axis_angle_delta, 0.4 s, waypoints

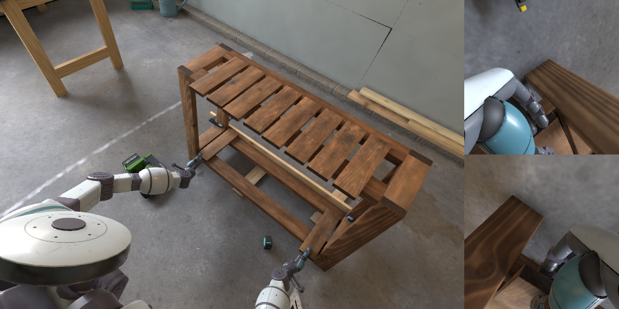R 984 -426 152, 97 0 24, 24 -4 -97, 14, tips 21 41 153, 30 76 154, 6 75 154. L 990 429 181, 98 20 6, 0 -29 96, 29, tips 21 -33 153, 29 -84 155, 6 -82 154. Base. Camera 337 -342 1585, 47 36 -80, 67 -74 6

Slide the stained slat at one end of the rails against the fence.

right position: 0.0 0.0 0.2; rotation: -0.12 -0.99 -0.06 0.7; gripper: 1.6; thumb: 0.0 -0.1 0.0; index: 0.0 0.1 0.0; middle: 0.0 0.1 0.0
left position: 0.2 0.0 0.2; rotation: -0.01 -0.99 0.11 0.3; gripper: 3.0; thumb: -0.1 0.0 0.0; index: 0.0 0.0 0.0; middle: -0.1 -0.3 0.1
base: 0.1 0.0 0.0
